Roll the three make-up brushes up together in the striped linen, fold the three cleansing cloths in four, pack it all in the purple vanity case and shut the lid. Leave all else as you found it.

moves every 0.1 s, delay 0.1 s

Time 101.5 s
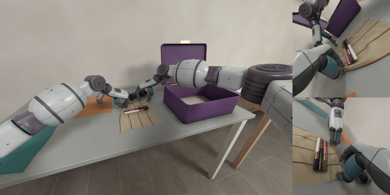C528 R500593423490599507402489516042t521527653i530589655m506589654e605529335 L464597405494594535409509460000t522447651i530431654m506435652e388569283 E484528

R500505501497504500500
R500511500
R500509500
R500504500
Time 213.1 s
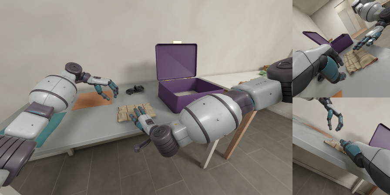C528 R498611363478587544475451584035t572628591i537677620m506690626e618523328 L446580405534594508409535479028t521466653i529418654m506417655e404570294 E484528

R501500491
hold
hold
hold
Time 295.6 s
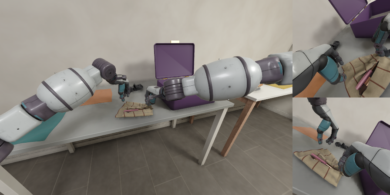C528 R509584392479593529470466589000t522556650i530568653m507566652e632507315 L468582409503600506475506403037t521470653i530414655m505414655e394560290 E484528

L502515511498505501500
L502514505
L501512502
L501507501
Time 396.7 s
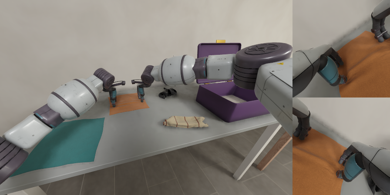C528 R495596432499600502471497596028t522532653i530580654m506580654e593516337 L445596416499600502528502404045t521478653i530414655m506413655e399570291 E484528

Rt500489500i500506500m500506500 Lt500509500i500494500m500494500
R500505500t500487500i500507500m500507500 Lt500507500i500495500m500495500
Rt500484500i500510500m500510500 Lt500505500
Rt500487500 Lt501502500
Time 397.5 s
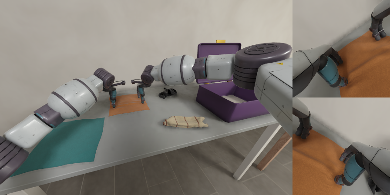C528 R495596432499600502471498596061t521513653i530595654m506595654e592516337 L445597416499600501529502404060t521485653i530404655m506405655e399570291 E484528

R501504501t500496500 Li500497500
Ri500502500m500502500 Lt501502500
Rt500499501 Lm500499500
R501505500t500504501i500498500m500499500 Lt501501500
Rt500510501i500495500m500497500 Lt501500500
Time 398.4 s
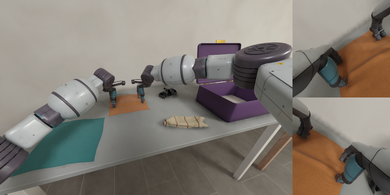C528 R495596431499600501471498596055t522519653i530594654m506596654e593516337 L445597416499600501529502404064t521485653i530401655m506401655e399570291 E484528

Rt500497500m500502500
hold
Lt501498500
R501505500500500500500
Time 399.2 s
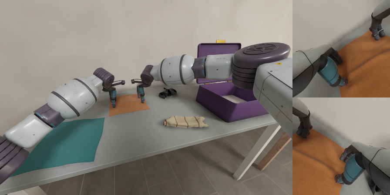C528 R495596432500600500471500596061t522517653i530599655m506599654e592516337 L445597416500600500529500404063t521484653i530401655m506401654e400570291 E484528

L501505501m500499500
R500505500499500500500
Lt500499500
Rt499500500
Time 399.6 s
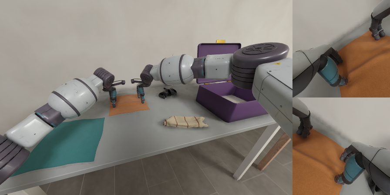C528 R495596432500600499471501596064t521515654i530599655m506599654e591516338 L445597416500600500529500404061t522483653i530401655m505401654e400570292 E484528

Rt500501500m500500501 Lt500500499
R500506501 Lt500500499
Lm501499501
Lt500501501
Rt500502499i500501499
hold
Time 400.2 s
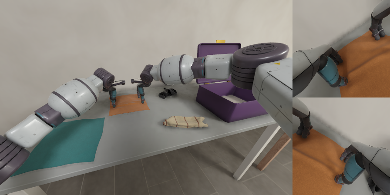C528 R495596432500600500471500596063t521515654i530599655m506599655e591516338 L445597416500600500529500404061t522483653i530401655m506401654e400570292 E484528

Lm500498500
Rt500501500i500500501
Rt500502500m500499500 Lt499499500i500501500m500501500
Rt500503500i500499500 Lt500496500i500503500
Rt501510499i500494499m500497499 L500505501499500499500t500490499i500507500m500504500
R501505500498500500500t501519498i500488499m500493499 Lt501481497i500512498m500506499
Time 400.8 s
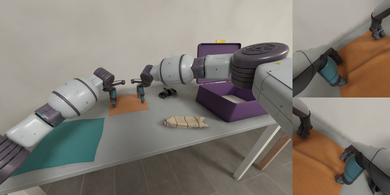C528 R495596432500600500471500596061t521517653i530600655m506599654e591516338 L445597416500600500529500404061t521482654i530402655m506401654e400570292 E484528

Rt502526496i500483498m500491499 Lt502474495i500517497m500510498
R500505501t501522496i500485498m500490499 Li500514498m500510499
Rt501512497i500489498m500492499 Lt500492499
R500505500t500501501i500496500m500494500 Lt499502502i500502501m500504501
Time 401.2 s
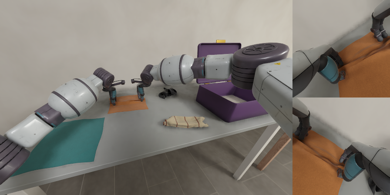C528 R495597432500600499471501596024t523542650i530583653m506589653e591516338 L445597416501600499529499404023t523457649i530418652m506411652e400570292 E484528

Rt499494502i500500501m500497501 Lt499506502i500499501m500502501
Rt499493503i500502502 L501504500t499506502m500502501
Rt499494502m500499501 Li500499501m500502501
Rt500496502i500503501m500499501 L500505501t500504501i500498501
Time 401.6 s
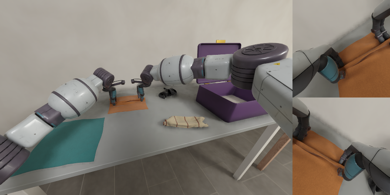C528 R495597432500600499471501596020t522541651i530580653m506583653e591516338 L445597416500600500529499404023t522461651i530420653m506415653e400570292 E484528

Rt500497501 Lt500503501
Rm500499501 Lt500503501
Rt500497501i500502501
Lt500503501
R500506500500500500500t500496501i500503501m500502501 Lt500504501i500497501m500498501
R500506500501500500500 L501505500500500501500t500505501
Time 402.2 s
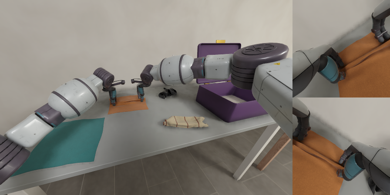C528 R495597432500600499471501596025t522536653i530581654m506582654e591516338 L445597417501600499529499404025t522463652i530419654m506417654e400570292 E484528

R500506500501500500500t500493501i500506501m500505501 Lt500507501i500494501m500496501
Rt500492500m500505500 Lt500507501
R501506501t500491501i500504500m500505500 Lt499508500i500494500m499496500
Rt500492501i500503500m500504500 Lt499507500
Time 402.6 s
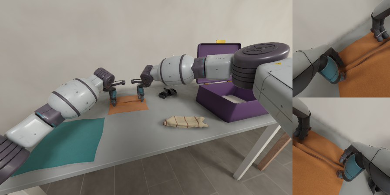C528 R495596432500600501471499596033t521533653i530586655m506586654e591516338 L445597416500600500529500404033t522467653i530415654m506414654e400570292 E484528

Rt500493501i500503500 Lt499507500i500496500m499497500
Rt500497501i500500501m499500500 L500505501t500502501i500499501m500500501
Rt500501500i500499500 Lt500499500
Rt500509499i500494499m500497500 Lt501489498i500506499m501503499
R500506500t501516497i500489498m501495499 Lt502479495i500512497m501507498
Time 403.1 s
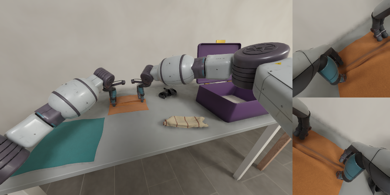C528 R495596432500600500471500596037t522530653i530588655m505588654e591516338 L445597416500600500529500404038t521471653i530413655m505413655e400570292 E484528

R500505501t501519495i500488497m501494498 Lt502477494i500515496m500508497
Rt501514497i500491498m500495499 Lt501485496
Rt500503500i500497500 Lt500495499i500504499m500503500
R501504500t500495502i500502501m500500501 L501503500t499504503i500498502m500501502
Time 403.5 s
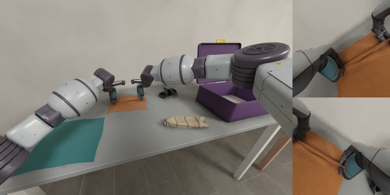C528 R495597432500600500471500596010t523548649i530575652m506582652e592516337 L445597416500600500529500404004t523449647i530427651m506421651e400570291 E484528

Rt499494502m500500501 Lt499508504i500496502m500499502
Rt499494502i500503501 L501504500t499508503i500496502m500499502
Rt499495502i500503501m500500501 Lt499506502m500500501
R500506501t499494502 Lt499505502
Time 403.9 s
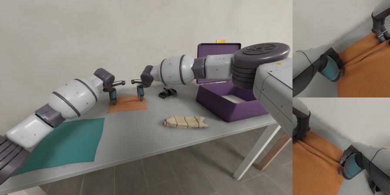C528 R495597432500600501471499596013t522545651i530577653m506581653e592516338 L445597416499600500529500404010t522454651i530425652m506422653e400570292 E484528

Ri500502501 L500506501t500505502i500497502m500500501
hold
Lt500505501
Lm500500501
Rt500495501
R501506500i500502501 L501506501500501500500t500504501
Rt500494502m500500501 L501506501501501500500t500504501i500497500m500499500
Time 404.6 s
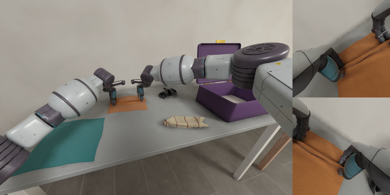C528 R495597432500600501471499596016t522543652i530578654m506581654e591516338 L445597417500600500529500404015t522458652i530424654m506422654e400570292 E484528

Rt500494502 Lt500506501i500496500m500497500
Rt500497501i500500501 L500506500t500504501i500499500m500499500
Rt500498501 L500505500i500498500m500499500
R500506501t500503499i500497499m500498499 Lt500499500i500502500m500501500
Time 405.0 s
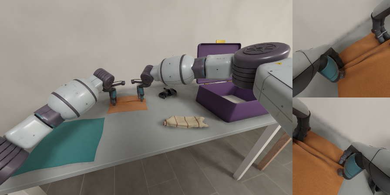C528 R495596432500600501471499596019t522540653i530579655m506581655e592516338 L445597416500600501528501404017t522459652i530421654m506421654e399570291 E484528

R501506501t501508498i500494498m500497499 Lt500494499i500505499m500503499
Rt501507498 Lt501489497i500509498m500505499
Rt501507499i500496499m500497500 L500505501t502485495i500510497m500505498
Lt501490497i500506498m500504499
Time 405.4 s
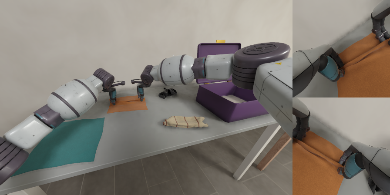C528 R495597432500600501471499596009t522546651i530573653m506578653e592516337 L445597416500600501528501404005t522452650i530428653m506425653e399570291 E484528

Rt500502500m500499500 Lt500497500i500502500m500501500
Rt499499500 Lt500500501i500500501m500500501
Rt499497501i500501501 Lt500502501i500499501m500499501
R500504501t499496501i500502501m500501501 Lt499504502m500500501
Li500498501
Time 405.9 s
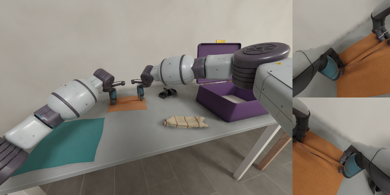C528 R495597432500600501471499596006t522548651i530572653m506576653e592516337 L445597416500600502528502404002t522450651i530429653m506427653e399571291 E484528

R500505500500500500500t500499500i500500501m500499500 L500504501500500500500t499504501
R501505500501500500500t500501500i500499500 L500505501501499500500t499507502i500496501m500499501
Rt501508498i500495498m500497499 L500505500t499505502m500498501
R501505501500500500500t501513496i500491497m500495499 Lt500500501i500500501m500499500
R500505501 Lt501495499i500505499m500502500
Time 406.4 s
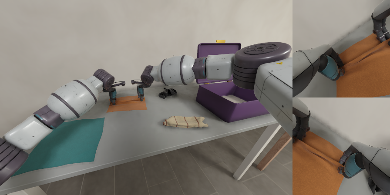C528 R495597432500600502471498596003t522549651i530571653m506575653e592516337 L445597416500600503529503404005t522451651i530426654m506427654e399571291 E484528

Rt501512496i500492497m500497499 Lt501490497i500509498m500504499
R500505501t501515494i500489496m500497499 L500505501t502485494i500511496m500506498
Rt502516494i500488496m500497499 Lt502484494i500511496m500505498
Rt502517493m500497499 Lt502482493i500512495m500505498
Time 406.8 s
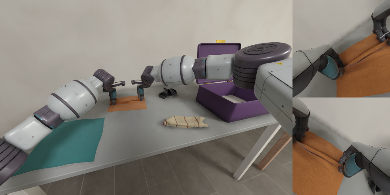C528 R495597432499600502471498596000t523552651i530570653m506570652e592516337 L445597416500600503529503404000t522449651i530429654m506430653e399571291 E484528

Ri499487495 L500505501t502481493i499513495
R500506501t502517493m500498499
Li499514495
Lt502481492m501503499
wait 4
Rt502516494i499488496m500499500
R501506500498500499500t501506498i500494498m500502501
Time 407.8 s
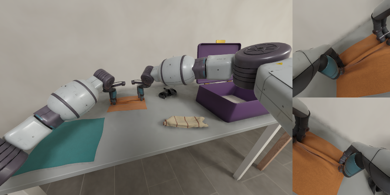C528 R495597432499600502471498596000t522552651i530570653m506568651e592516337 L445597416500600503529503404000t522448651i529429654m507432652e399571291 E484528

R501506499497500499500t500493502i500502501m500506503
R501506498496500499500t499486502i500508501m500510502
R501506497496500498500t499488502i500506501m500505502
R501507497496500498500t499489501i500509501m500506501
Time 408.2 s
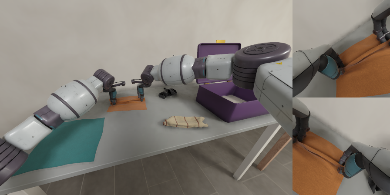C528 R495597431500600499471501596010t521544652i530573654m506575653e592516338 L445597416500600503529503404000t522448651i529429654m507432652e399571291 E484528

R501507498t500495501i500506501m500503501
R502507498t500495500i500509501m500507501
R502507497t501498500m500505501
R502508497t500496500i500511501m500508501
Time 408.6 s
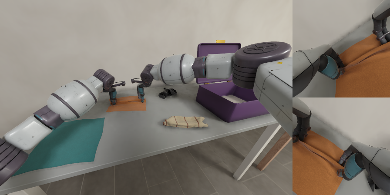C528 R495596429501600497471503596023t521536653i530579654m506580654e592515338 L445597416500600503529503404000t522448651i529429654m507432652e399571291 E484528

R502508498t500498500i500508501m500505501
R501508498t500495500i500511501m500508501
R501508499t500493500i500513501m500511501
Ri500513501m500511501
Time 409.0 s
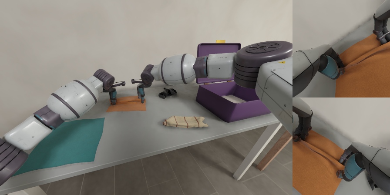C528 R496596428501600497471503596033t521532653i530586654m506586654e593515337 L445597416500600503529503404000t522448651i529429654m507432652e399571291 E484528

R501508501i500511501
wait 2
Ri501504501
Ri501503501m499502501
Ri501502501m499501501
R500508501i500501500m499500501
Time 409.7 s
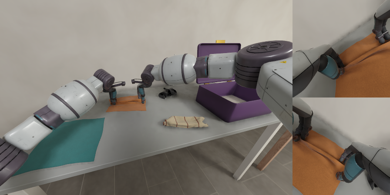C528 R496596428501600498471503596046t521527653i530593655m505593654e593515337 L445597416500600503529503404000t522448651i529429654m507432652e399571291 E484528

R500507501499500500500i500501500m500499501
R500507501500500500500i500500501m500498500
R500507500500500500500i500499500
R500506500i500499500m500498500
Ri500498500m501500500
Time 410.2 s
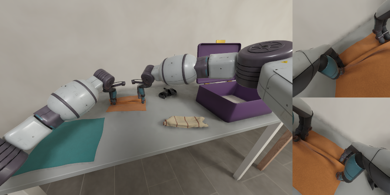C528 R496596428500600499471501596045t521527653i530592655m505591655e594514337 L445597416500600503529503404000t522448651i529429654m507432652e399571291 E484528

Rt501504500i500495500m500499500
Rt501508499i500492499m500498500
Rt501510498i500491498m500497499
Rt500506499m500497500
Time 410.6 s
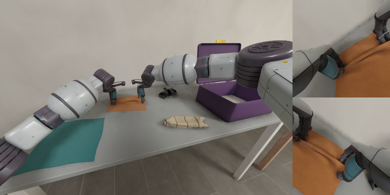C528 R496596428500600499471501596036t522532653i530588654m506590654e594514337 L445597416500600503529503404000t522448651i529429654m507432652e399571291 E484528

Rt500501500i500498500
Rt500497501i500501501
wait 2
R500506501m500499500
R500506501500500500500t500498500
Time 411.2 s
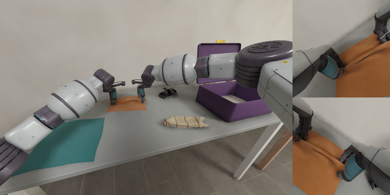C528 R496596428500600499471501596032t522533653i530584654m506587654e594514337 L445597416500600503529503404000t522448651i529429654m507432652e399571291 E484528

hold
R500506500501501500500
hold
R500506500501500500500t500498501m500500501
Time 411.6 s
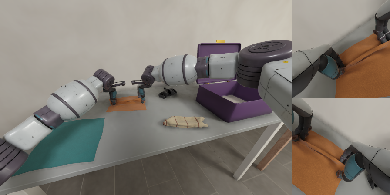C528 R496597428500600501472499596032t522533652i530584654m506586654e594514337 L445597416500600503529503404000t522448651i529429654m507432652e399571291 E484528

R500506502
R500506503
R499507504t500499500i500499500
R499507504t500504499i500496499m500498499
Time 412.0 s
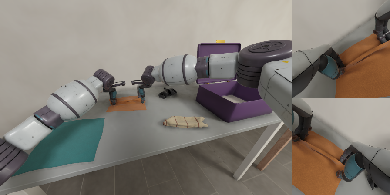C528 R496596428500600501471499596033t522532653i530585654m506586654e594514337 L445597416500600503529503404000t522448651i529429654m507432652e399571291 E484528

R499507504t501512498i500493499m500496499
R499506504t502519495i500489497m500494498
R499506505t502522494i500487497m500493498
R499505505t502517495i500489497m500494499
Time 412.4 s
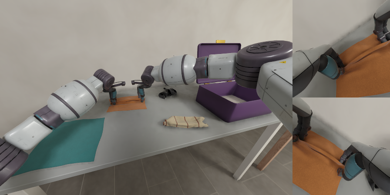C528 R495597429500600501471499596013t523545650i530575652m506581652e593515337 L445597416500600503529503404000t522448651i529429654m507432652e399571291 E484528

R499504504501500500500m500495499
R499504503t500508498i499493498m500496500
R499505503t500509498i499492498m500496500
R499505504t500509497
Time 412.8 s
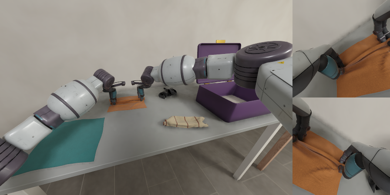C528 R495597430500600502471498596000t523552648i530571652m506575651e593515337 L445597416500600503529503404000t522448651i529429654m507432652e399571291 E484528

R500506504500500500500t501510497i500490498m500496500
R500506504t501511496i500490497
R500507503500500500500t501512496i500489497m500497500
R500507502t501514495i500489496m500497499
